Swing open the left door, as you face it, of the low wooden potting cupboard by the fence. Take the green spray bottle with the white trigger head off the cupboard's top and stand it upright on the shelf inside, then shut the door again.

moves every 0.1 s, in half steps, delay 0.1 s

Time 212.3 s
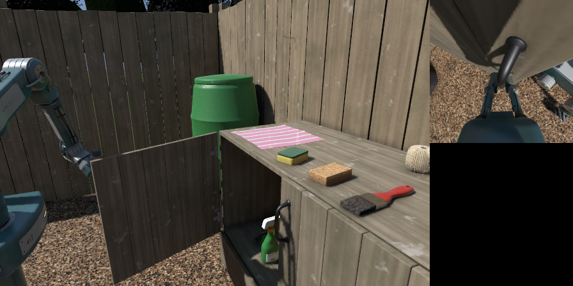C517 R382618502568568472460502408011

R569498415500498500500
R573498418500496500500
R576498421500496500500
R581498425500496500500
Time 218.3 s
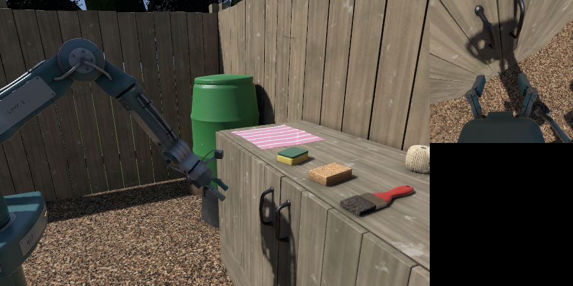C517 R500604447572569489484501401055

hold
hold
hold
hold
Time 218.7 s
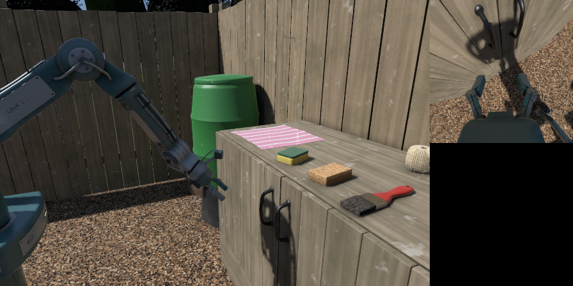C517 R500604447572569489484501401055

hold
hold
hold
hold
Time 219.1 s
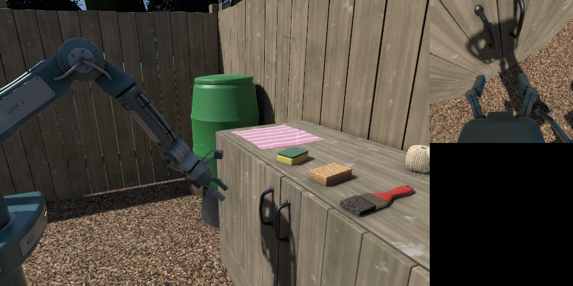C517 R500604447572569489484501401055

done
